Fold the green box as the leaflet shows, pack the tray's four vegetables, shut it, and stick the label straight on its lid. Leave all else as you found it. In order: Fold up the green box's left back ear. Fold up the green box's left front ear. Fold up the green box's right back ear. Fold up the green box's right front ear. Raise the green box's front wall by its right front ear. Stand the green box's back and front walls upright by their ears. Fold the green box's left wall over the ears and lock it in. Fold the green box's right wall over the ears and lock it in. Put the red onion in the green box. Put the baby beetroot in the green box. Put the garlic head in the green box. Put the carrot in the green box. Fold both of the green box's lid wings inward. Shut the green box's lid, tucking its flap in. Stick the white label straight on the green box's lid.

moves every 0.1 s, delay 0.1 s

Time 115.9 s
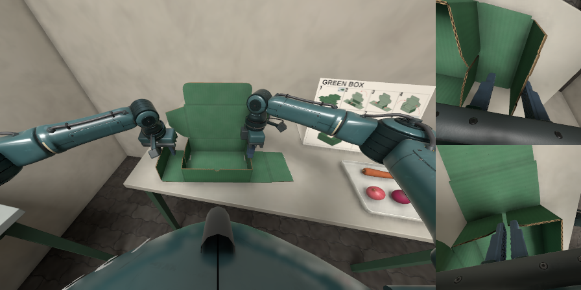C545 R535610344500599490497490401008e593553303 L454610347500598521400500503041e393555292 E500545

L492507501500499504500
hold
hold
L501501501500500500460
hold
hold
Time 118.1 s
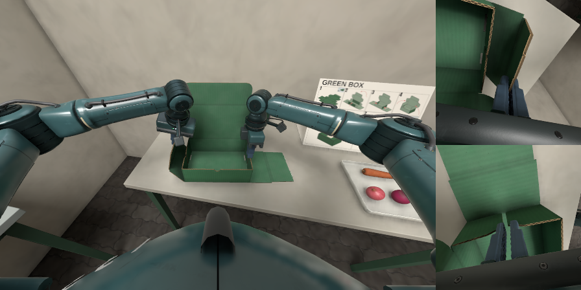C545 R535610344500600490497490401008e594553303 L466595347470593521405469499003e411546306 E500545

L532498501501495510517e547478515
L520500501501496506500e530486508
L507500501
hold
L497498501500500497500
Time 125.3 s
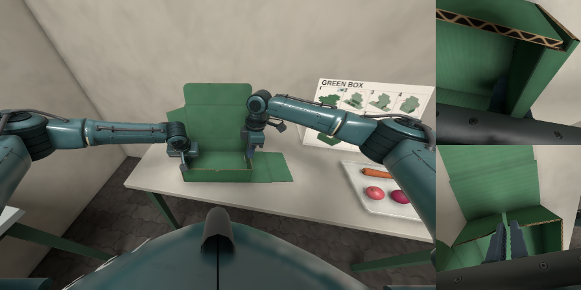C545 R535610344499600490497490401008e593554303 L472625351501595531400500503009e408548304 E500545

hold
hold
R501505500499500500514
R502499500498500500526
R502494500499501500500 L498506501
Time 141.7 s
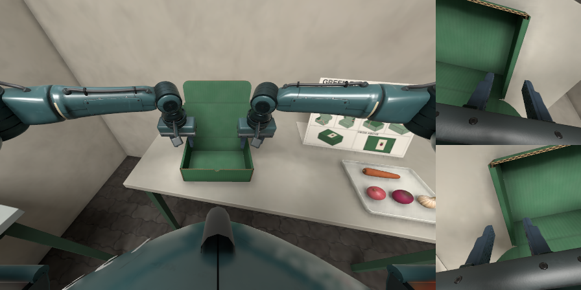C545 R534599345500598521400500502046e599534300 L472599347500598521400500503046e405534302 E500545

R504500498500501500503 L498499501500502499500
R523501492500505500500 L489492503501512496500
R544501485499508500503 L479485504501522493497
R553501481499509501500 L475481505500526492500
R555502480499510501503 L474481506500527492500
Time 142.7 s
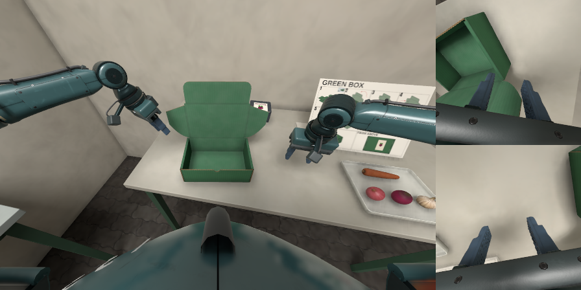C545 R577601329504598517405499530061e627536272 L454585353536593511430519569043e388537289 E500545

R553502481499510500503 L492490512512523488500
R554502481499510500500 L494490514513522488500
R554502481498510500503 L495492515513522488497
R553501482498510500500 L497492515513522488500
R554502482499511500500 L496492516513523487500
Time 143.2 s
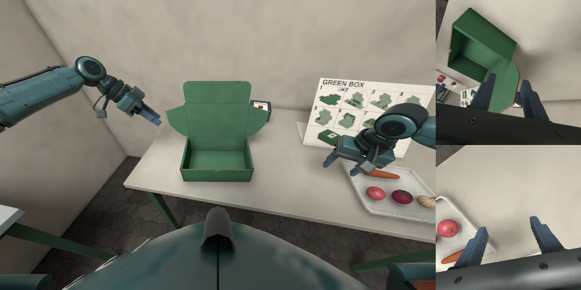C545 R606601318507599514412499547067e636540246 L450579361561578509470512594040e386542287 E500545

R554502481499510500500 L496491515513523488500
R554502481499510500506 L497492514513520489500
R554501481499510500500 L499495508508512493500
R550501483499510500500 L500499503503504497500
R531501489
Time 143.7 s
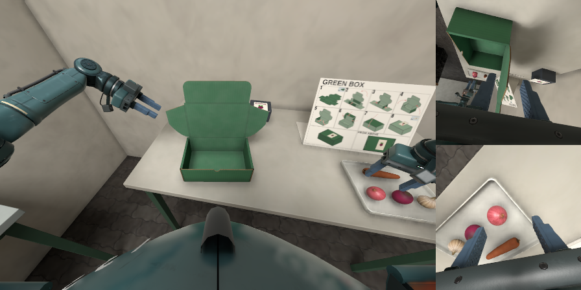C545 R636602307508599511423499564073e636542228 L449575367577564500503496600040e393547293 E500545

Re499504497
Le499495500
L499500500
hold
hold
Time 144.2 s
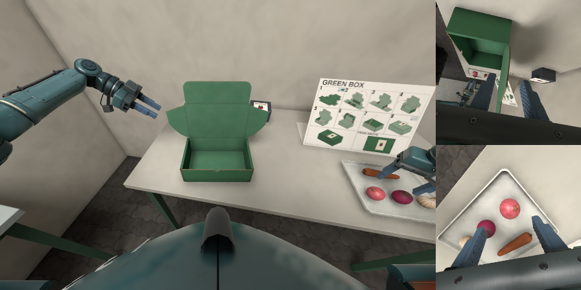C545 R641603305509599511425500566073e636542225 L449576367577564501503496600040e393547294 E500545

hold
L500499500
R499499500
hold
hold
hold
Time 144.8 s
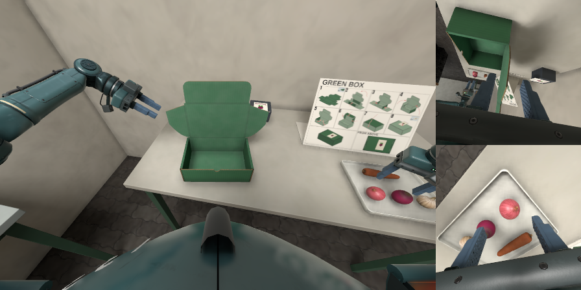C545 R641602305509599511425500566073e636542225 L449575367577564501503496600040e393547293 E500545

R499518502
R499537504
R501544504
R502541504
R502530503
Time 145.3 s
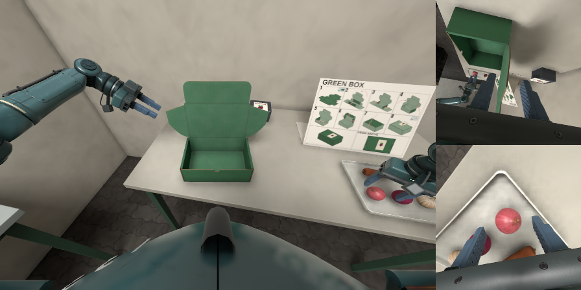C545 R641617307509599510425500566073e636542229 L449575367577564501503496600040e393547293 E500545

R501520502
R501509501
hold
hold
R500499500500501500497
hold
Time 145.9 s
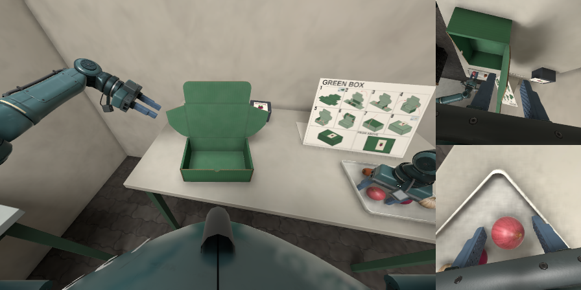C545 R641625308509599511425500566073e637542233 L449575367577564501503496600040e393547293 E500545

hold
hold
hold
R500500500500500500497
R500500500500500500497
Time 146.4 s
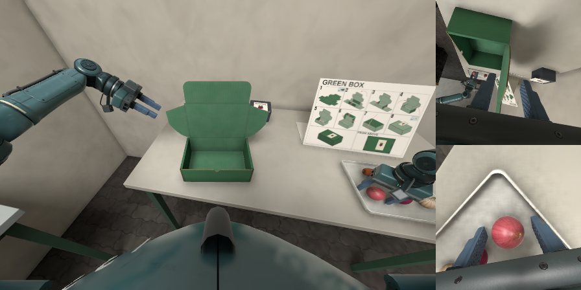C545 R641625308509599510425500566068e637542233 L449575367577564501503496600040e393547293 E500545

R500500500500500500497
R500500500500500500497
R500500500500500500497
R500500500500500500497
R500500500500500500497
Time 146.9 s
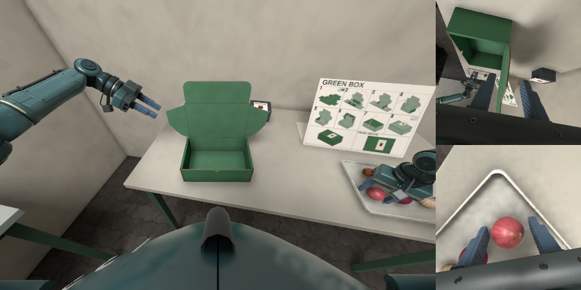C545 R641625308509599510425500566061e637542233 L449575367577564501503496600040e393547293 E500545

R500500500500500500497
R500500500500500500497
R500500500500500500497
R500500500500500500497
R500500500500500500497
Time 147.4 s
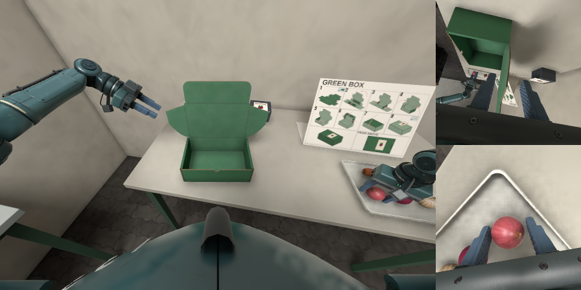C545 R641625308509599510425500566053e637542233 L449575367577564501503496600040e393547293 E500545

R500500500500500500497
R500500500500500500497
R500500500500500500497
R500500500500500500497
R500500500500500500497
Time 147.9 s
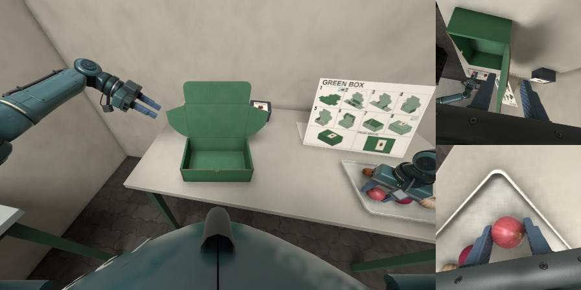C545 R641625308509599510425500566047e637542233 L449575367577564501503496600040e393547293 E500545

R500500500500500500497
hold
R500497500500500500497
R500480500
R500464500e499501488
R499473499e499502491
Re499501497
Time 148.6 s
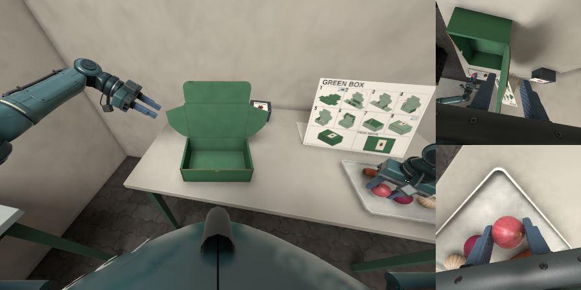C545 R641616308509599511425500566045e637542230 L449575367577564501503496600040e393546293 E500545

R500500500
hold
R497498501500499500500
R478486506500495500500
R457476512500491500500
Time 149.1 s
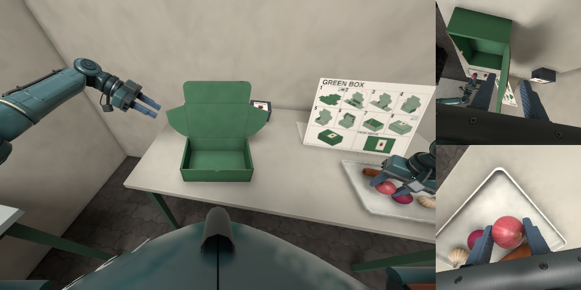C545 R641614308509599510425500566045e637542229 L449575367577564501503496600040e393546293 E500545

R446480515500491499500
R441489517500492500500
R441495517500493500500
R440496516500493500500e495493540 Le499500500
R439495516500493500500
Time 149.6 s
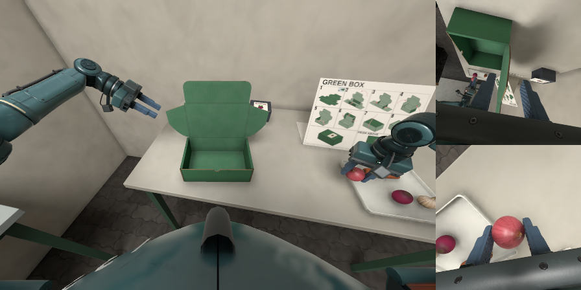C545 R612605316508599512416500554045e636541242 L449575367577564501503496600040e393546293 E500545

R439494517500493500500
R439496516499493501500
R440495517500493501500
R440495517500493500500
R439495517500492500500e469493549
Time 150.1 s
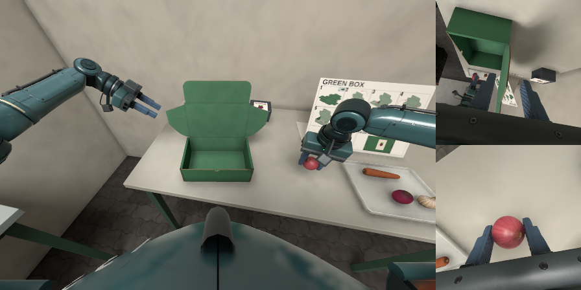C545 R582603325506599512410500543045e629537268 L449575367577564501503496600040e393546293 E500545

R440495516500493501500e465493545
R439496516501493501500e460495543
R439497515501492500500e456498540
R439498515500492500500e453497536
R440499514500492501500e451498531
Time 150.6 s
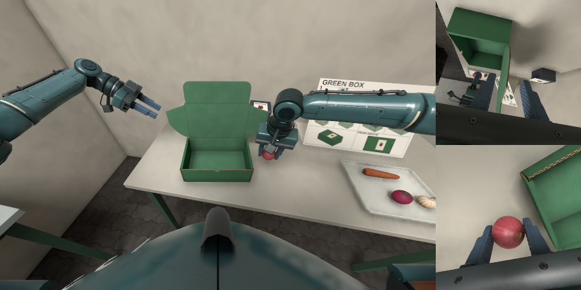C545 R549601335505599513405500530045e608534294 L449576367577564501503496600040e393546293 E500545

R439499514500492501500
R438499513501492500500
R438500513501492500500
R438500514500492501500e441503514
R439502514500492501500
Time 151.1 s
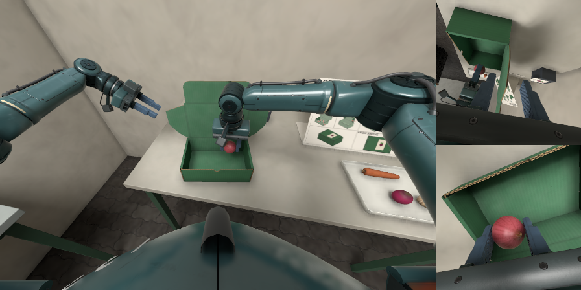C545 R512600344503599514401501514045e579535309 L449575367577564501503496600040e393546293 E500545

R446514515501493500500
R457529514501494500500
R476545513
R493554511e484530496
R501542508e492521497
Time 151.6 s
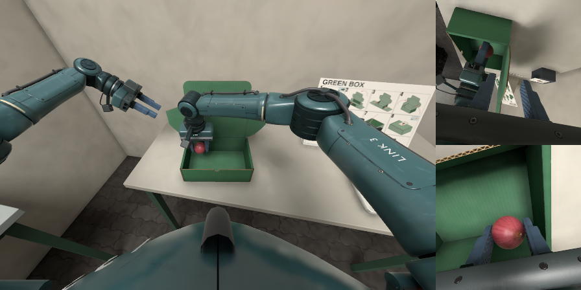C545 R486612352501599513400501503045e551544311 L449575367577564501503496600040e393546293 E500545

R502524504500500501513
R501510502
R501503501
hold
hold
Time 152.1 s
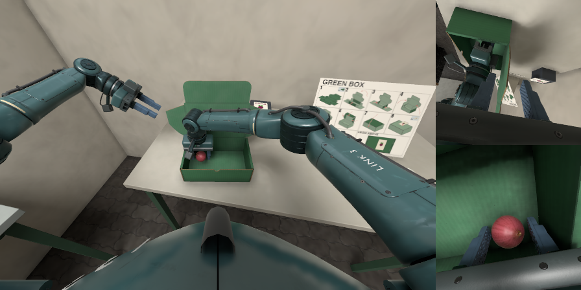C545 R486625354500599513400500503058e548551310 L449575367577564501503496600040e393546293 E500545

hold
hold
hold
R501500499
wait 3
R500474497
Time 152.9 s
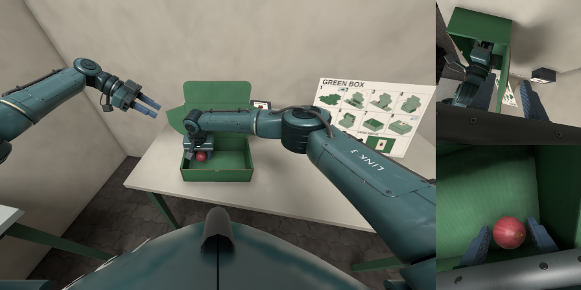C545 R486625353500599513400500503058e549551310 L449575367577564501503496600040e393546293 E500545

R502449493
R511443490501501499500e522465504
R522453488500503499500e528469502
R539471488499506500500e542479500
R554489487499509500500e555488496
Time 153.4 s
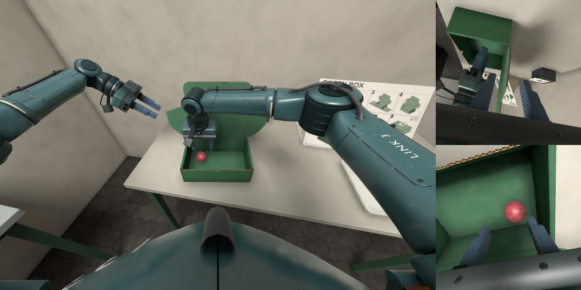C545 R491603349501599515400500505058e558538311 L449576367577564501503496600040e393547294 E500545

R561497486500510500500
R561500486500510500500
R562500487499510499500
R561501487499510499500e551496479
R561501486499510500500e551496474
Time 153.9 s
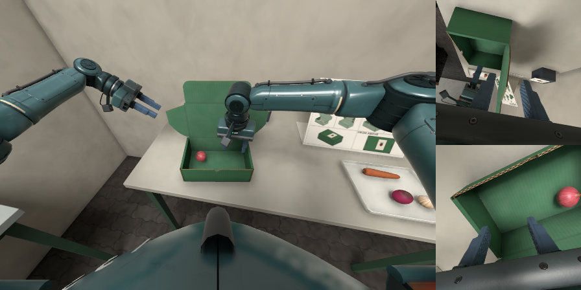C545 R519599342502599514402499521058e588534305 L449575367577564501503496600040e393546294 E500545

R561500486499509500500e549500470
R561500486499508499500e547502466
R560501485500508499503e544502462
R558502485500507500500e541503458
R559502485499505500500e536504456
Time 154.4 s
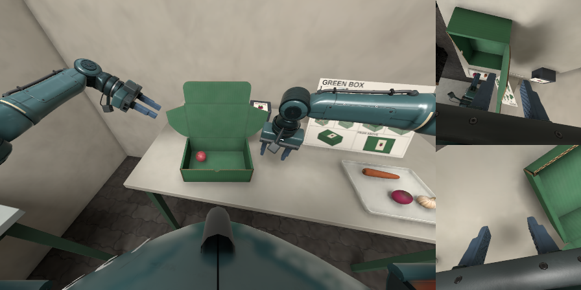C545 R555600333505599513408500538061e615534287 L449576367577564501503496600040e393547293 E500545

R559501485499505500500e532505453
R560501484500506499504e530506449
R560501484500505499500e524507450
R559502484500505500500e518507452
R559503485499505500500
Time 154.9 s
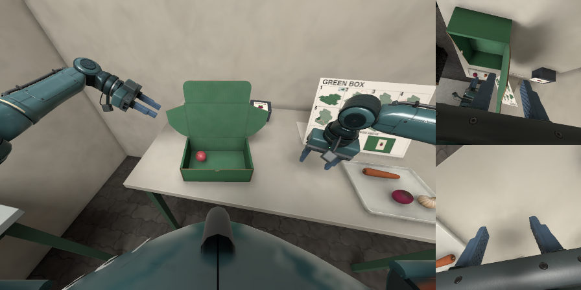C545 R588600324506599513412500547065e632537260 L449575367577564501503496600040e393546294 E500545

R559502485499505499503
R559501485500506499500
R559501484500506500500
R558502484500505500500
R559502485500505500504
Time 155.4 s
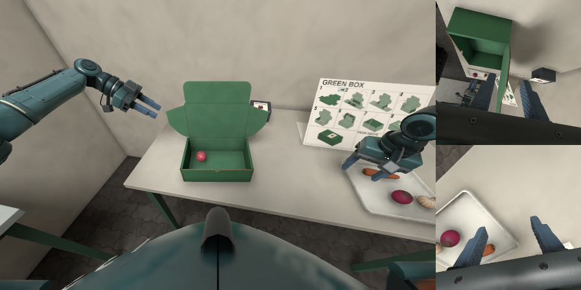C545 R620601314507599511417500556068e637541237 L449576367577564501503496600040e393546294 E500545

R560501485500506500500
R558501485500505499500e498505484
R558502485500505499500e498506488
R555501486500505500500
R534501491
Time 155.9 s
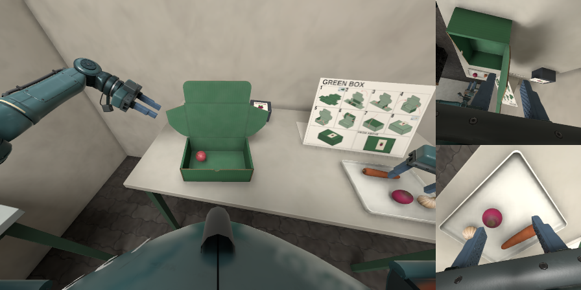C545 R653602305508599511423500564072e636543226 L449575367577564501503496600040e393546293 E500545

R511500497500501499500
R500499501
hold
hold
hold
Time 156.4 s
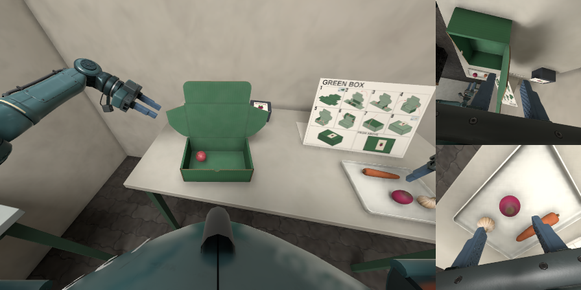C545 R662602302509599511425500566072e636543225 L449575367577564501503496600040e393546293 E500545

R499500501
hold
hold
hold
R497515500500508500500
R495532499500515500500
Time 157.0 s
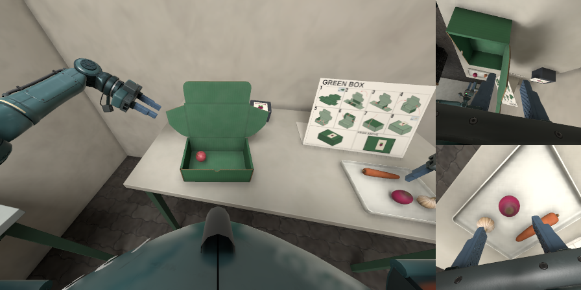C545 R662602303509599511425500566072e636543225 L449575367577564501503496600040e393546293 E500545

R497542500500512500500
R500544502500507500500
R502535502
R502521502
R501509501
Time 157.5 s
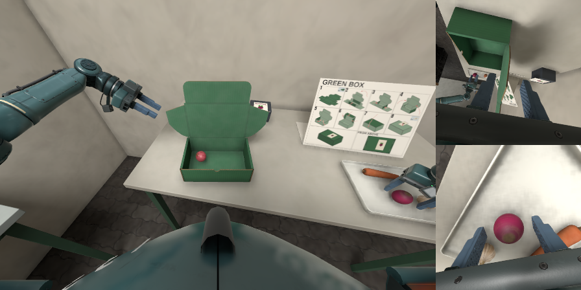C545 R661622303511599508438500578072e637543231 L449575367577564501503496600040e393546293 E500545

hold
hold
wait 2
R500500500500500500497
hold
R500500500500500500497
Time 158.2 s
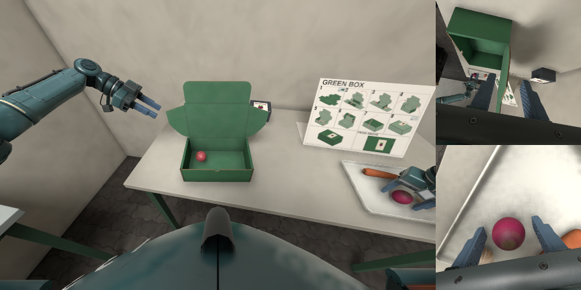C545 R661625303511599509438500578072e637543232 L449575367577564501503496600040e393546293 E500545

hold
R500500500500500500497
hold
R500500500500500500497
hold
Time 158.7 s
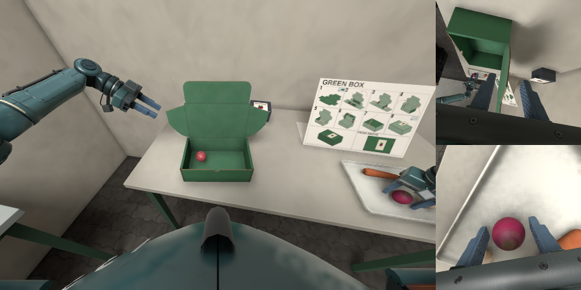C545 R661625303511599509438500578063e637543232 L449575367577564501503496600040e393546293 E500545

R500500500500500500497
hold
R500500500500500500497
hold
R500500500500500500497
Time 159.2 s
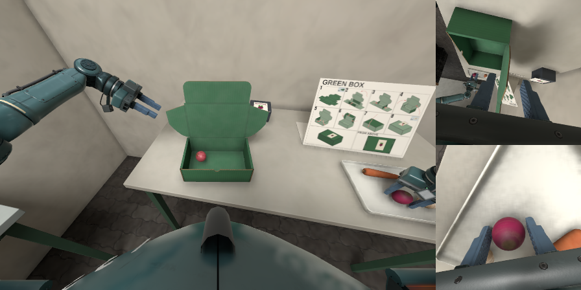C545 R661625303511599509438500578054e637543232 L449575367577564501503496600040e393546293 E500545

hold
R500500500500500500497
hold
R500500500500500500497
hold
